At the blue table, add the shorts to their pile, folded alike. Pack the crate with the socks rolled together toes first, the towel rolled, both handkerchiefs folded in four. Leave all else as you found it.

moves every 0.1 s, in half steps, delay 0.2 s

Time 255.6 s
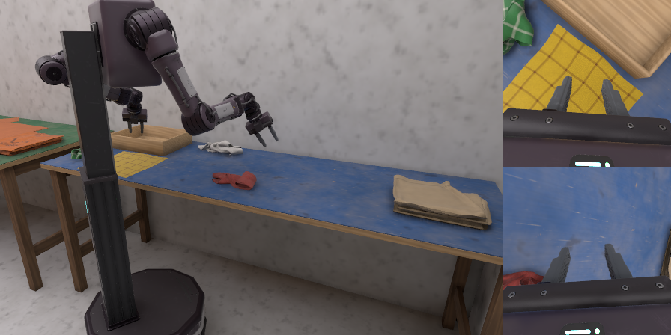C521 R522604618555582517583446487050e460558525 L354607668483588543597508522043e312526581

R462514578528468497500e553468489
R452522567526466509500e555462493
R445530551522466518500e557456497
R443536528516468528500e557452500
R446542502508474538500e554448500
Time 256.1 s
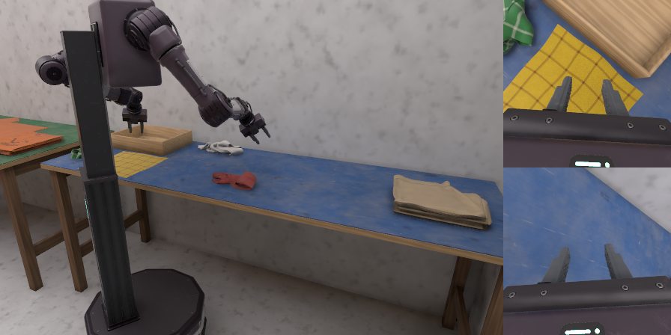C521 R511608638545574550586448499050e475548523 L354607668483588543597508522043e312526581

R455546473498480543500e551444501
R465544445489488548500e548440501
R475540420479498550500e544440500
R485532405473506548500e538444498
R494520397469514544500e533446498
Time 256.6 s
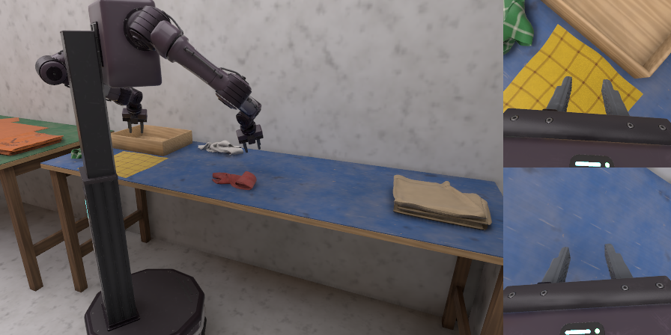C521 R500620628506586550598486512050e488533523 L354607668483588543597508522043e312526581

R503510393466520542500e528448500
R506500396465522539500e524452499
R508492403468524533500e520460498
R508486415470524527500e514464496
R507484428473522520500e511470499
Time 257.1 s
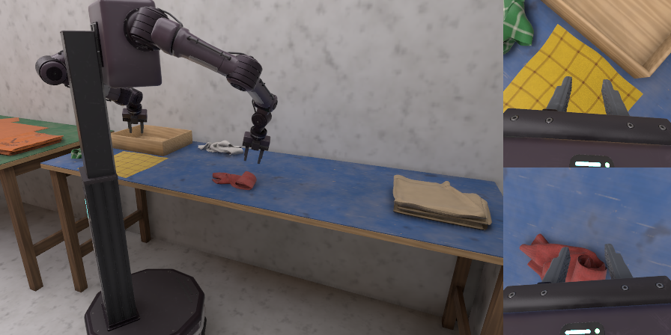C521 R501622600478594525597524491050e495520521 L354607668483588544597508522043e312526581

R505486444479520516500e508476499
R503488458484516513500e507482501
R503492474489510507500
R500496487495504503500
hold
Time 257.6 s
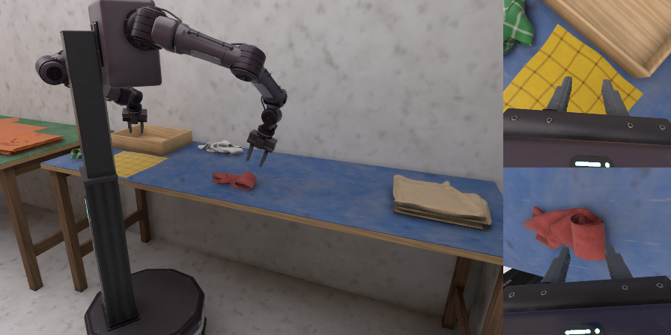C521 R503618586468594512589534469050e498515520 L354607668483588544597508522043e312526581

hold
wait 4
R497502500
hold
hold
R498500499
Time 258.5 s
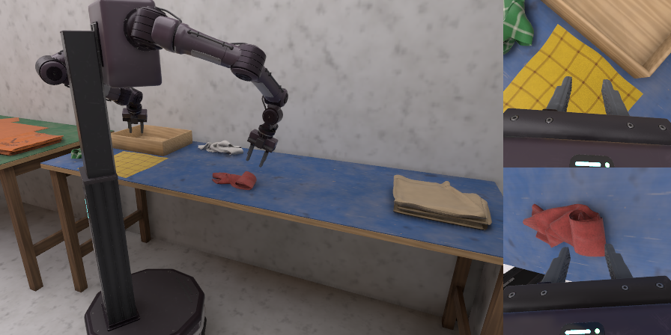C521 R502618586467594511589534469050e498515521 L354607668483588543597508522043e312526581

hold
R498502499
R496516499
R493530499
R490544500
R487554500
R490552500
R496544499
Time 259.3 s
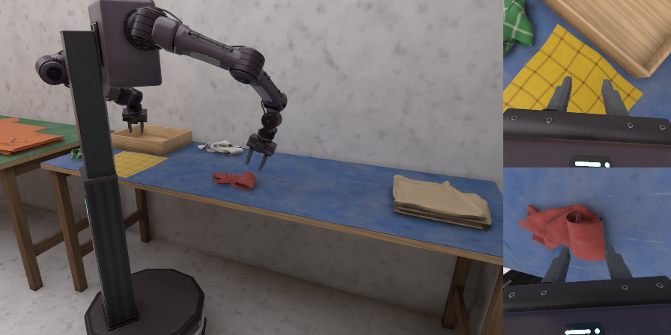C521 R501625586467594511589535469050e496519524 L354607668483588544597508522043e312526581

R498540499
R497536500
R498530499
R500524500
R501518498
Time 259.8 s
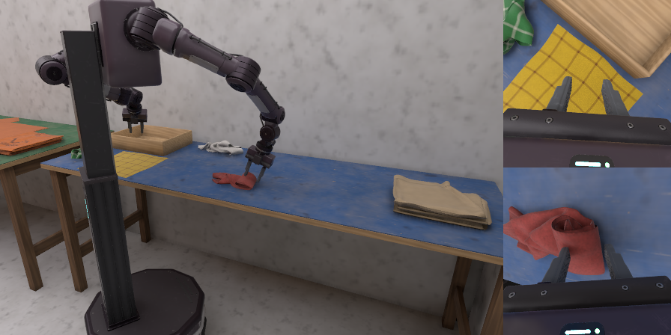C521 R500637586467594511588535469050e493525529 L354607668483588544597508522043e312526581

R498512499
R498506499
R498504499
hold
hold
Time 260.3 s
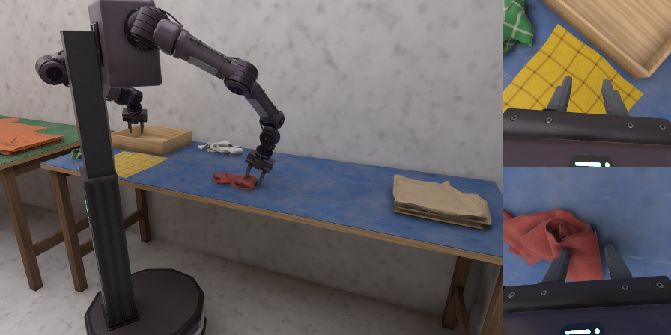C521 R500640586467594511589535469050e492527530 L354607668483588543597508522043e312526581

R494502501502500507492
R492502501504500514500
R487502503506500518500
R483504504506498518500
R478504505506498518500
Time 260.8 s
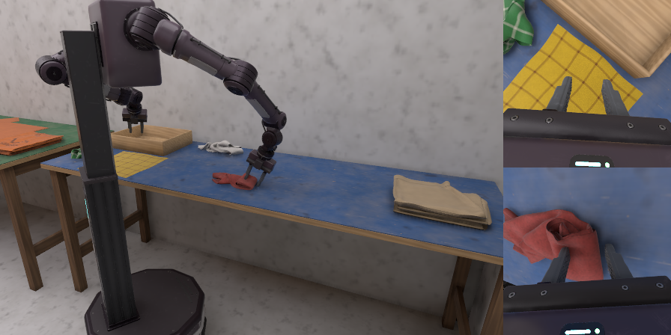C521 R501639586461591514586542470050e491527533 L354607668483588544597508522043e312526581

R483500504505500512492
R483500504504500511500
R490498502502500507492
R494498501
R497498500500500500492
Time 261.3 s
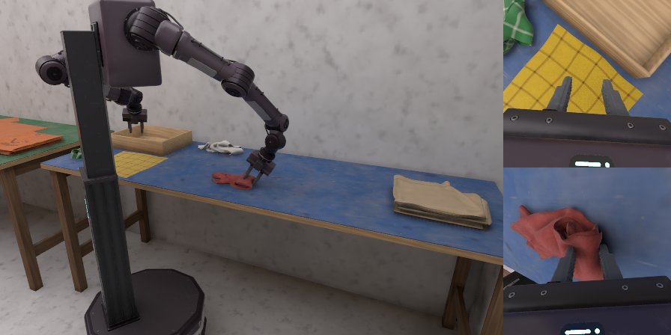C521 R497639587451585517581552472026e489529538 L354607668483588543597508522043e312526581

hold
R498500499501500498492
R498500499500500497500
R500500497498500499495
hold
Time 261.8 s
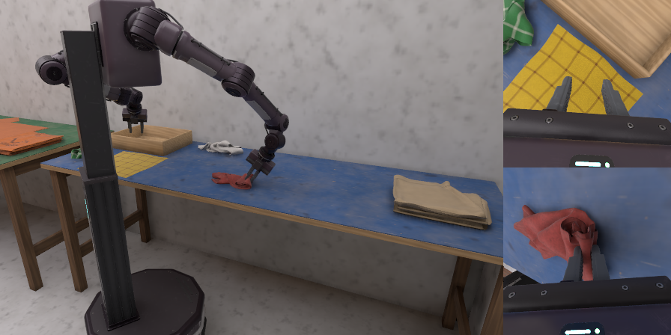C521 R496639587451586517581551472011e489529536 L354607668483588543597508522043e312526581

hold
hold
hold
R498494499495500496500
R497484500491500492500
R496472502485500490500
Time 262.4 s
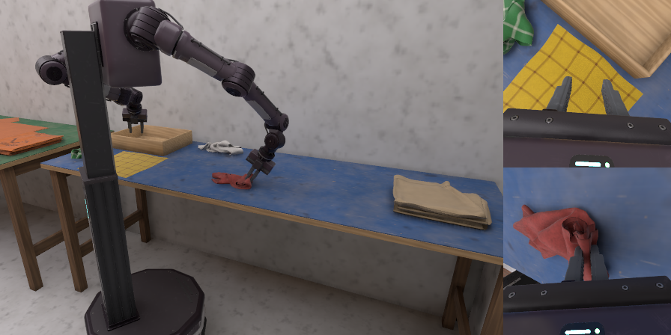C521 R496638587452586516581551472009e490528536 L354607668483588543597508522043e312526581

R493462502482498488500e519466492
R490458502480498486500
R487458503479498485500
R486460504479496488500
R485460503478494492500
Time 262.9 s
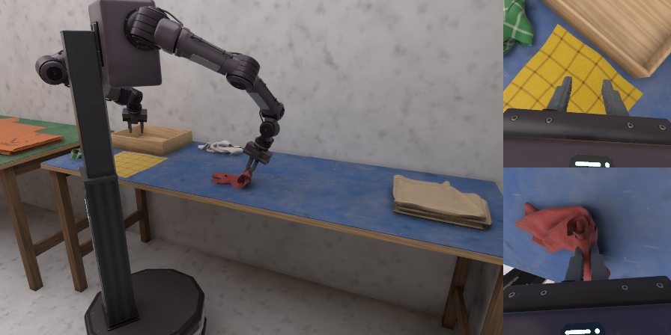C521 R495629588462592501586537465009e494521534 L354607668483588543597508522043e312526581

R477460502477490494500e502470545
R472460503477488494500e499462551
R467460502477490494500e495460553
R463460501478490495500e493458556
R459458500478488495500e489454558
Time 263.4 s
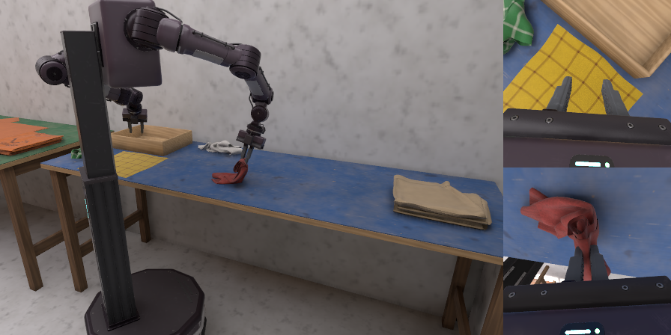C521 R490617589470593479591522466009e494512545 L354607668483588543597508522043e312526581

R457458498477490494500e482456563
R457460498477490494500e475458565
R459458500477490497500e468458564
R460456498480490496500e468454561
R463456498483488496500e466450557
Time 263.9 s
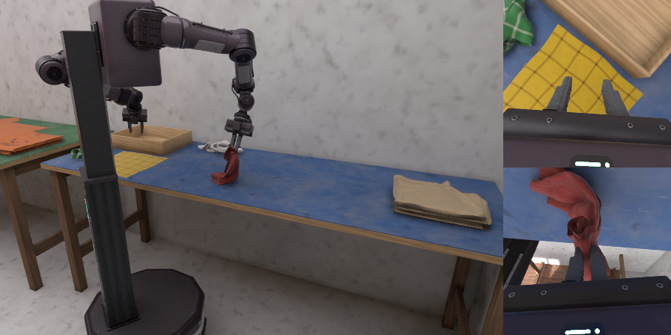C521 R478606589478587457595510472009e489500562 L354607668483588543597508522043e312526581

R464458494484488497500e463452548
R464456494483488499500e461454548
R464456494484490497500e456450544
R462454492484490497500e455452538
R465450492486488499500e459460531
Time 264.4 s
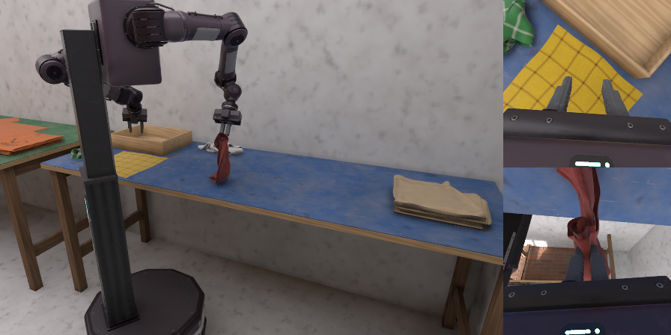C521 R469593588486579441598504481009e478486575 L354607668483588543597508522043e312526581

R465456489486488499500e468480523
R471464491487492500500
R479474493490494500500
R489486494
hold
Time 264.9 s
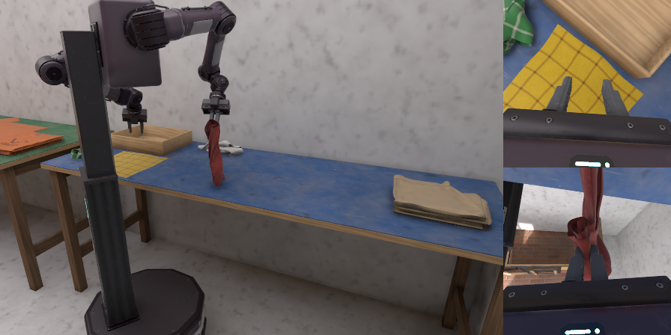C521 R460581586493572431599500490009e470480581 L354607668483588543597508522043e312526581

R500502497
hold
hold
hold
hold
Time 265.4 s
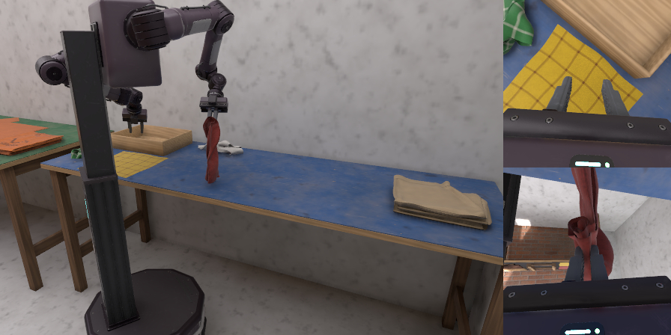C521 R459580586494571430600500491009e470480581 L354607668483588543597508522043e312526581

hold
hold
hold
hold
hold
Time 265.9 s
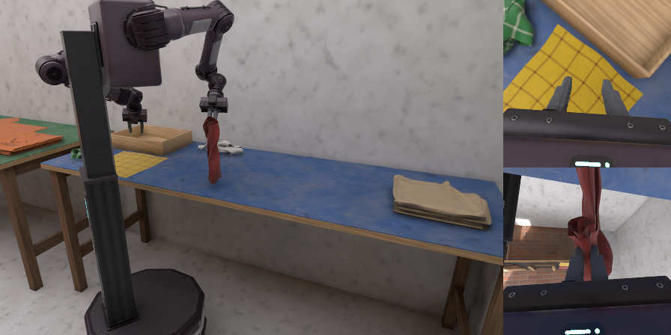C521 R459580586494571429600500491009e470480581 L354607668483588543597508522043e312526581

hold
hold
hold
hold
hold
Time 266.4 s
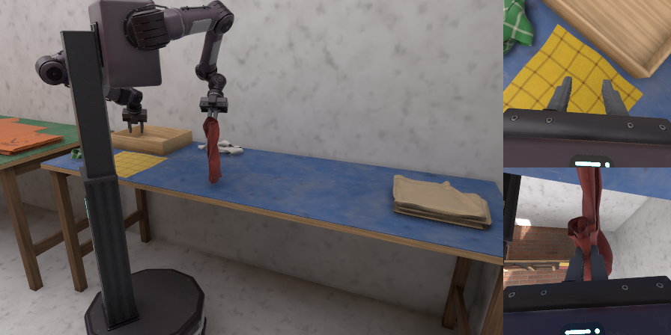C521 R459580586494571429600500491009e470480581 L354607668483588543597508522043e312526581

hold
hold
hold
hold
hold
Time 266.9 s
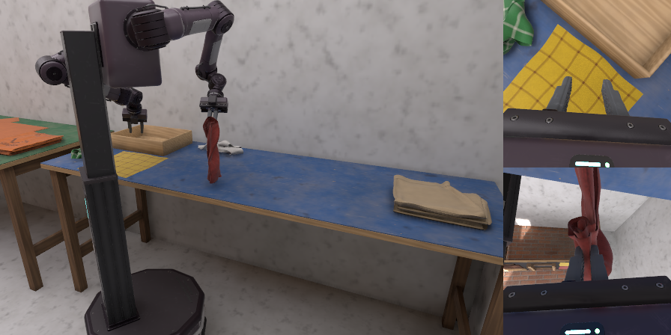C521 R459580586494571429600500491009e470480581 L354607668483588543597508522043e312526581

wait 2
R503504497
R507506495
R514510493e500500500
R519516492e496494502
R523520491
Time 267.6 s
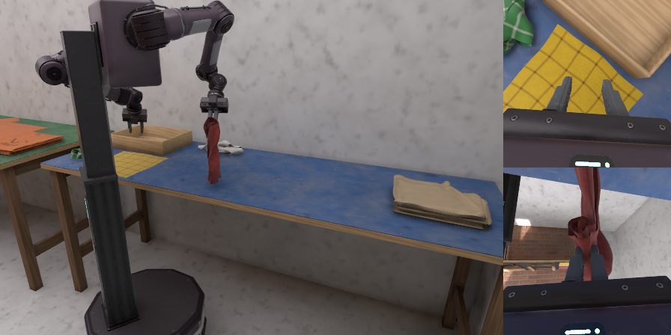C521 R460581586493571429600500491009e470480581 L354607668483588543597508522043e312526581

R525522489
R529528487
R533534485501500498500
R534538487
R537538486503498500500
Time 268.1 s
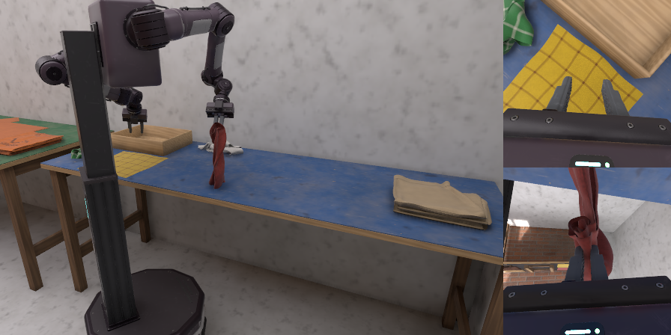C521 R467587583493571429600500491009e471483581 L354607668483588543597508522043e312526581

R537538486e515530491
R537540486e517544488
R538540485501500498500e518546484
R536538485503500500500e518540484
R533536485504498498500e517532483
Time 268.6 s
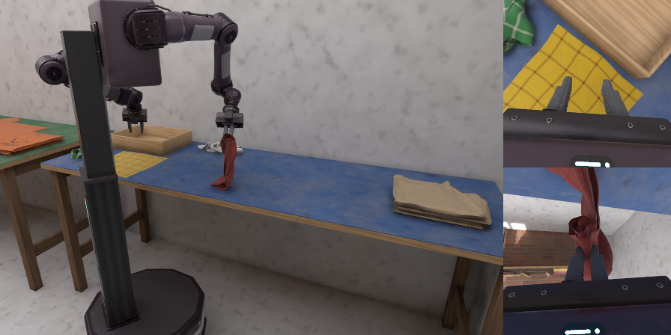C521 R478597580494571430600500491009e475494578 L354607668483588543597508522043e312526581

R533536485504498498500e513530485
R533536485506498499500e514526483
R534536487506498499500e512528482
R534536487506498499500e511530483
R534536487506498499500e509530486
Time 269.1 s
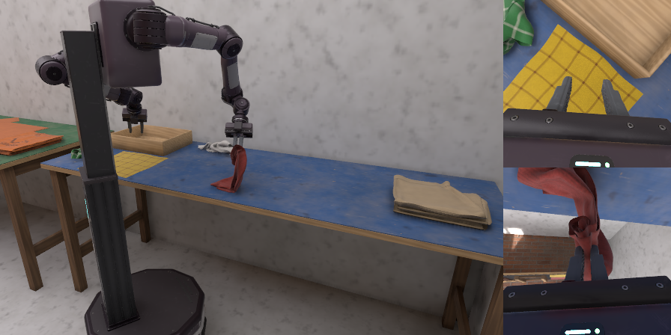C521 R488607576494574433600500492009e479503574 L354607668483588543597508522043e312526581

R534536487506496499500e506528487
R533536485504498498500e503530484
R533536485504498498500e501532486
R531536487506498499500e500532487
R526530490506498499500e500526490
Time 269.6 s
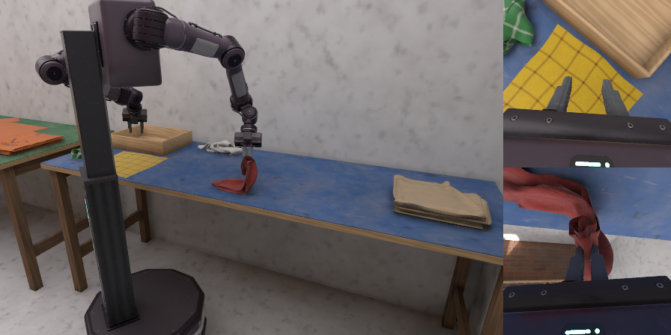C521 R497617573496577436600500493009e480512570 L354607668483588543597508522043e312526581

R518522494e496520492
R508512496
R501504498
hold
hold
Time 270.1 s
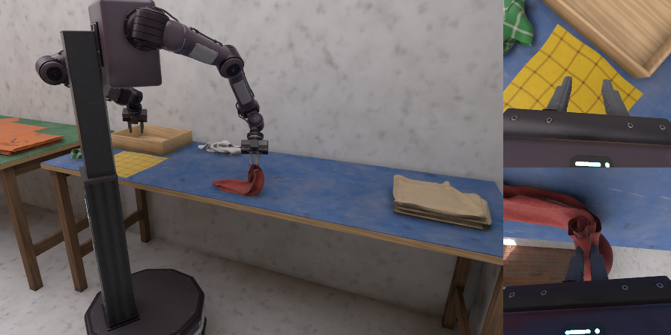C521 R502623571496579438600500494009e479517568 L354607668483588543597508522043e312526581

hold
hold
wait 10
R511502496501500498500
R526502493
R540502492504500498500
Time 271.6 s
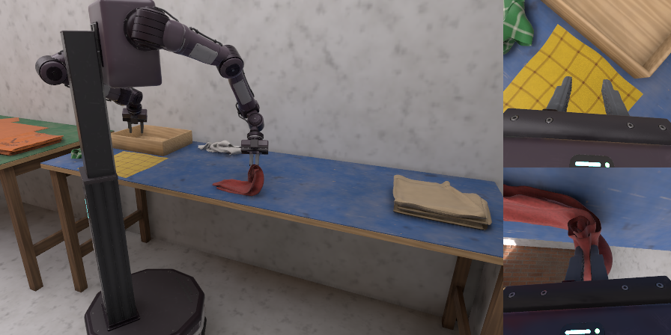C521 R503623571497579439600500494009e479517568 L354607668483588543597508522043e312526581

R548502493506498499500
R547504490504498498500
R542506490504500498500
R536504494505500497500
R531504494505498497500e488526495
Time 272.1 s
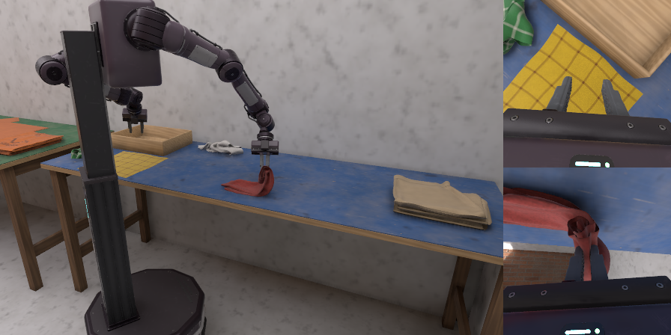C521 R516623569497581442600499494009e478522567 L354607668483588543597508522043e312526581

R525506495505498497500e484528497
R518508494504500498500e490516500
R515506497504500498500e497508497
R508510496504500498500
R496518486
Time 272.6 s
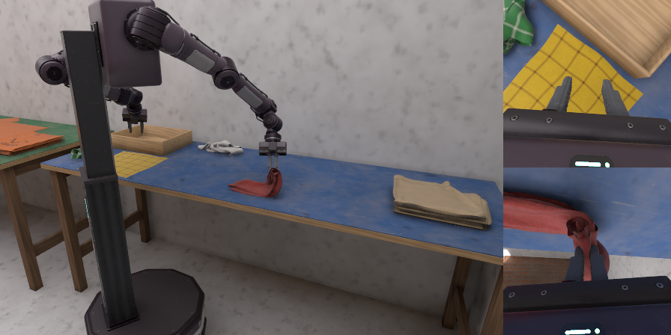C521 R522624568499584445600497495009e475527566 L354607668483588543597508522043e312526581

R490516490503498497500e536488462
R503500505506498492500e542484452
R510492510509498492500
R503498505508498494500
R496506502509498492500
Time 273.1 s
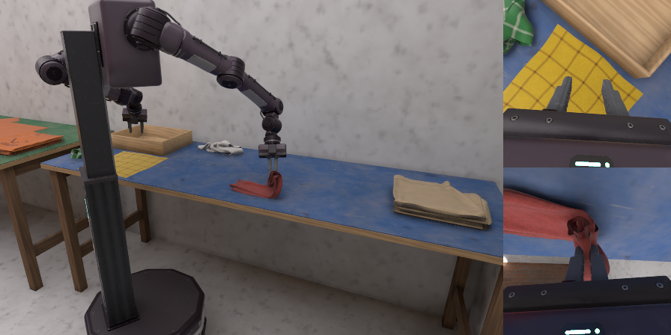C521 R523626567503586449600493495009e484524556 L354607668483588543597508522043e312526581

R489512501511496486500
R486516501515496481500
R483514502517496480500
R483510502515496479500
R482508503513496477500
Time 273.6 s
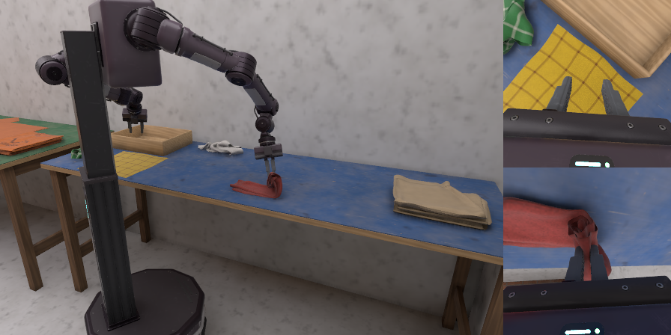C521 R520628568517590460598480497008e492521541 L354607668483588543597508522043e312526581

R482508503511496478500
R481508505511496478500
R481506505512498476500
R479506503512498476500
R477506502511496478500e496516483
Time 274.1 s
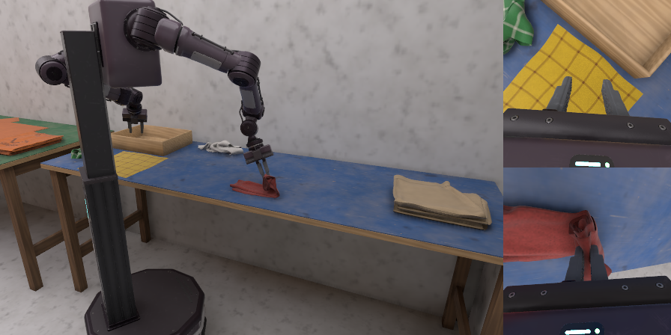C521 R515630569538588471591459496008e494521533 L354607668483588543597508522043e312526581

R478508505509498476500e492522491
R481508505509500474500
R481510505508500475500
R481512505506502474500
R479514503506502474500
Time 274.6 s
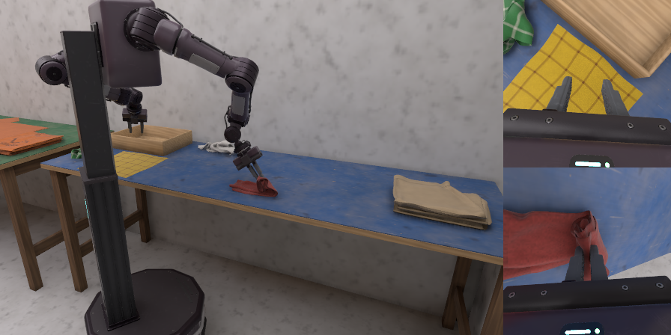C521 R510632571557579479580440493008e492526533 L354607668483588544597508522043e312526581

R478514505506502474500
R478514505506502474500
R481516505505502475500
R485512503504502480500e468538505
R489508501503502487500e478526495
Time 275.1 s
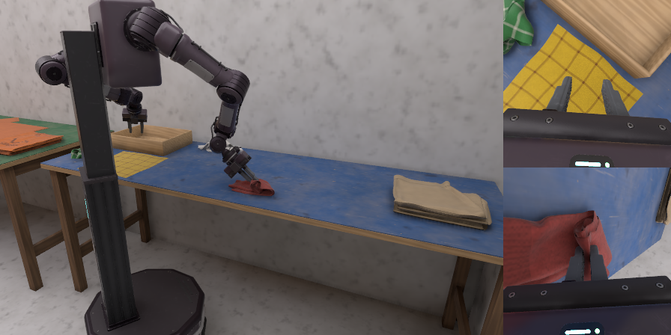C521 R505635572575564481563423488008e483537538 L354607668483588543597508522043e312526581

hold
hold
hold
R498502499
hold
hold
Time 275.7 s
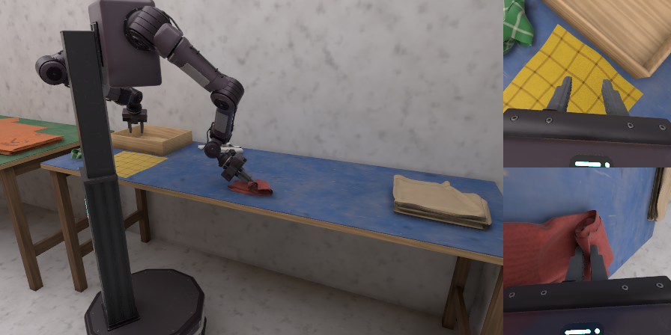C521 R503636572578560482558420487008e480541538 L354607668483588543597508522043e312526581

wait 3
R500500500500500500503
R501500498500500500514e500502490
R501498498
R500500497500500500515
R498500499
R494500501e498506490
R487500503e493512486
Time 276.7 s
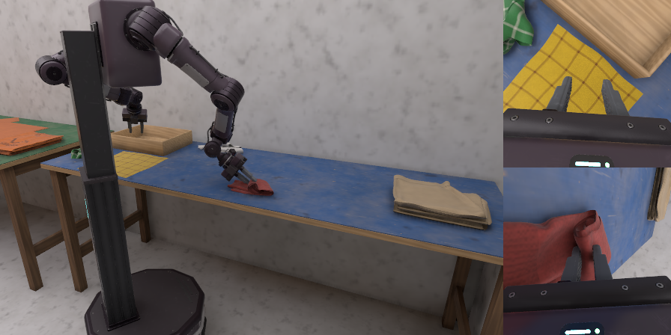C521 R503636572578560482559420487023e480541536 L354607668483588544597508522043e312526581

R480500502e489516485
R476498504e486518486
R475496505502500501505e487516484
R478492505504500508500e499508473
R482488503504500517511e509496461
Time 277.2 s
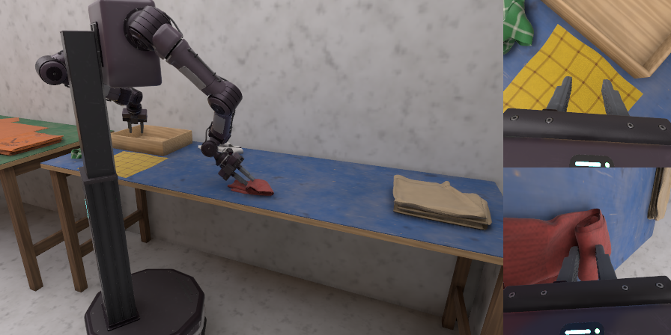C521 R499635573578560481559420486023e477545532 L354607668483588543597508522043e312526581

R483484502505500525500e517490452
R483478502507500532507e516488446
R487474503507500532500e513490443
R490474502507500532505e508490447
R494480501507500532500e510484456
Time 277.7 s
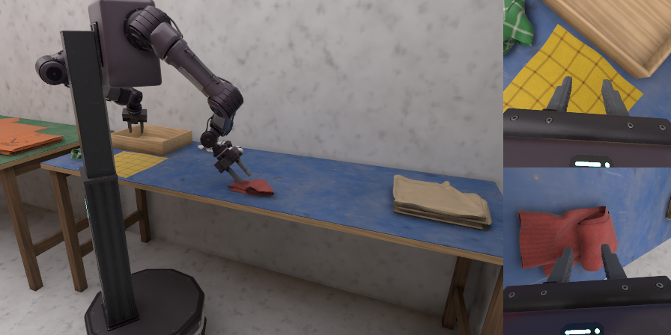C521 R494630575563577485575436482041e480543519 L354607668483588543597508522043e312526581

R498484499507500532504e516478464
R504486498507500532500
R507486498509500533504
R510488498509500533500
R514490496507500532504
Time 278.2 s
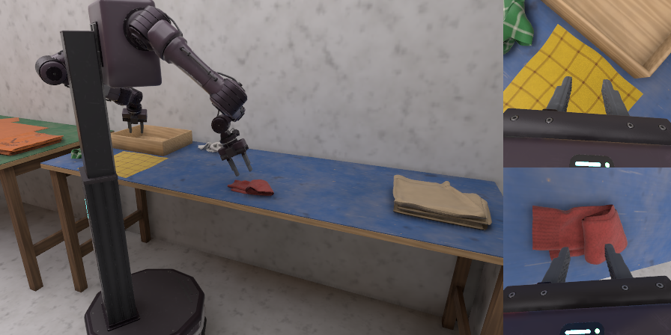C521 R494624575536593491590463479054e484537509 L354607668483588543597508522043e312526581

R519492495507500532500
R524494493507500532500
R519496495507500526500
R514498496505500519500
R507500498
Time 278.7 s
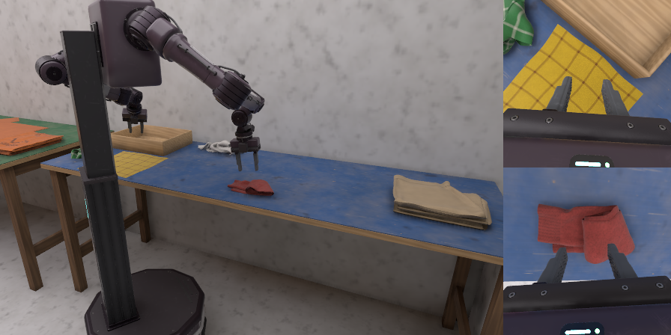C521 R499621573507600498597493477058e486533504 L354607668483588544597508522043e312526581

R501500498500500503503
hold
hold
hold
hold
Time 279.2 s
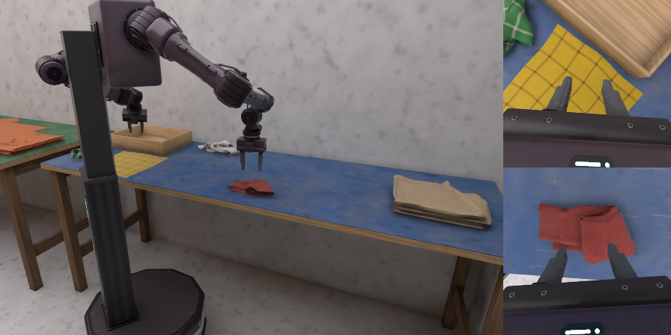C521 R500621573500600500597500478061e487532504 L354607668483588543597508522043e312526581

R511508496502502504500
R526514490502506510509
R540522486506508515500
R546528486506508521506
R543530486505508522500
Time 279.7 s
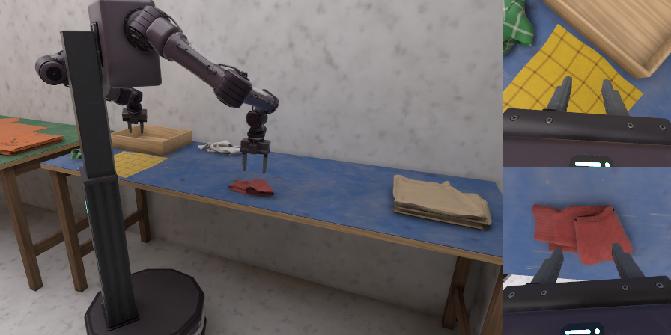C521 R506624571493600502596507474070e487532504 L354607668483588544597508522043e312526581

R535528490506508521504
R521528494507508516500
R509528495505506512500
R503528497502502507500
R498528499
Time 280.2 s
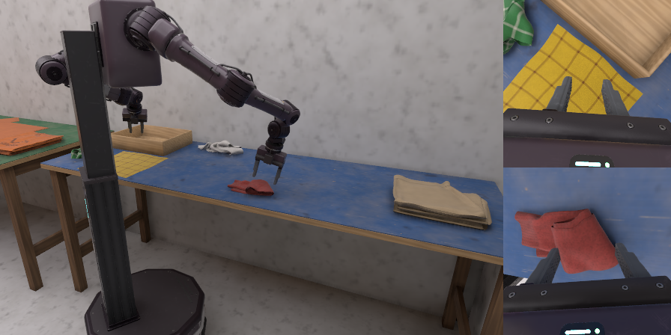C521 R514632569475596509591526468080e488533513 L354607668483588544597508522043e312526581

R498528499
R500528497
R498524499
R497518500
hold
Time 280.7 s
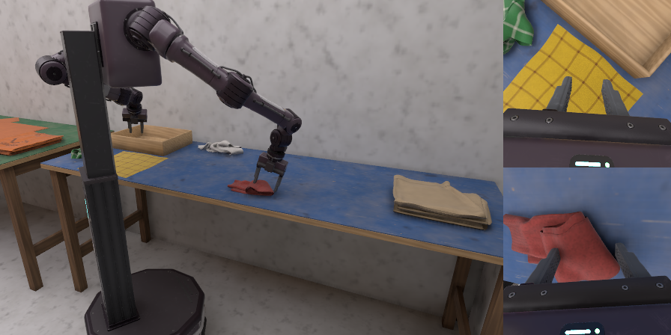C521 R514639569474596509591527469080e487535518 L354607668483588544597508522043e312526581

hold
hold
R494502501502500504494
R487502503504500511500
R483502504504500514500
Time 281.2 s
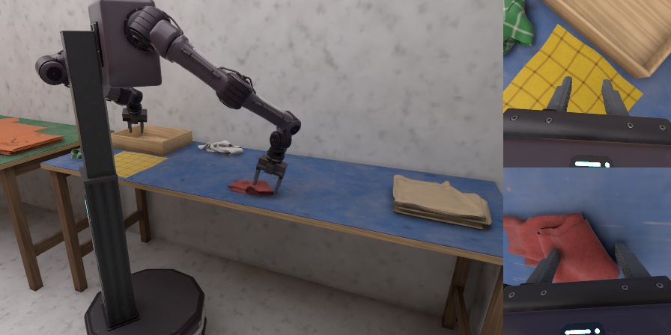C521 R514639569473596509591528469080e487535519 L354607668483588544597508522043e312526581

R476504507504500517500
R479504506506500518494
R470508509506498521500
R461514507508498522494e493496577
R467508509508498522500e486492592
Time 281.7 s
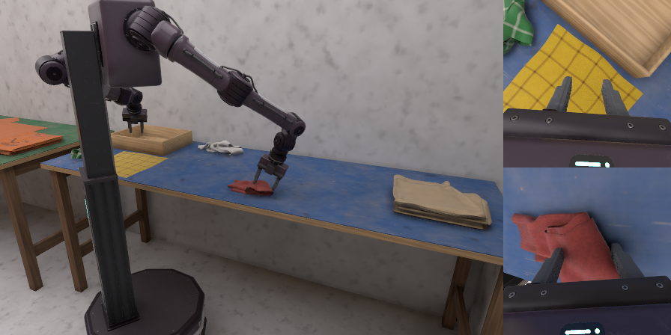C521 R512639569462592513586540469069e487534529 L354607668483588544597508522043e312526581

R474504510507500516494e485498568
R468502510506500515500e490504528
R469500506505498512494
R473500504e503500490
R487498500502500504494e510494482
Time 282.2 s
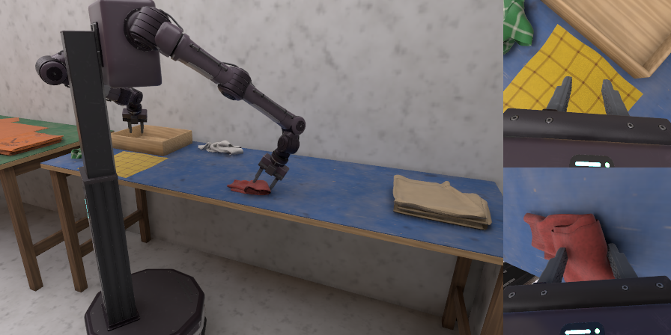C521 R508639571452586517581551471052e486533541 L354607668483588543597508522043e312526581

R494498498e511492480
R498498499500500500494e510494482
R501498498e510496482
R500498500498500499494e508494484
Re506492487
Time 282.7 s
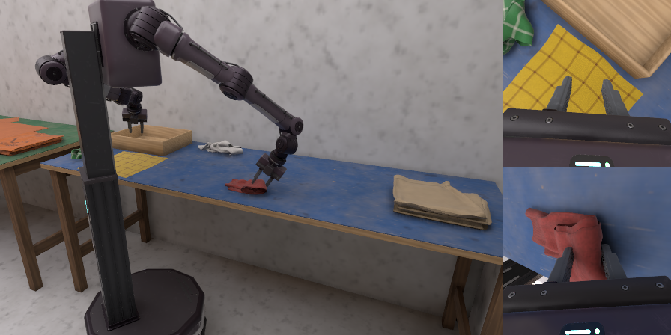C521 R507638571451586517581552472040e488532536 L354607668483588543597508522043e312526581

R498500499501500498494
hold
R498502499500500500494
hold
R500502500500500500494
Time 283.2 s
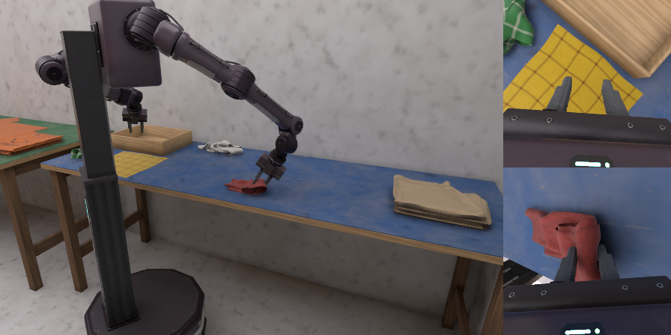C521 R507638571452586517581551472022e489531533 L354607668483588544597508522043e312526581

hold
R498502499500500500494
hold
R498502499500500500495
hold
